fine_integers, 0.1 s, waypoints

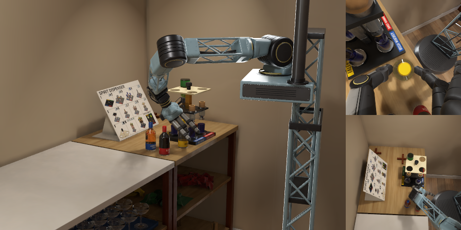R 532 -143 91, -38 -37 -85, -70 71 0, 53, tips 0 -39 176, 30 124 157, 0 37 178, -30 124 157. Base. Camera -183 2366 827, 28 -93 -24, -96 -29 1
53182,-14348,9088,9896,-24156,2891,5287,0,-3902,17586,3035,12436,15710,0,3715,17796,-3034,12446,15700,0,0,0

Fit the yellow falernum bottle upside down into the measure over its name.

53183,-14353,9079,9861,-24230,2898,3468,0,-2523,17292,3034,11597,16396,0,1599,17283,-3034,11606,16386,-12,0,-1
